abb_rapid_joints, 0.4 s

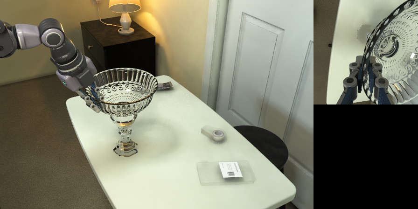R joints 6 7 153 9 69 67, 356 -2 875, 36 11 -92, 89 25 38, 7. Camera 165 -710 1344, 39 74 -55, 89 -46 0
MoveAbsJ [5.8,7.1,152.7,9.0,69.4,66.7], vmax, fine, tool0;
g_MoveTo 6.9;

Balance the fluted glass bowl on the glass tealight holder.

MoveAbsJ [5.7,7.0,152.9,8.7,69.0,66.8], vmax, fine, tool0;
g_MoveTo 38.0;
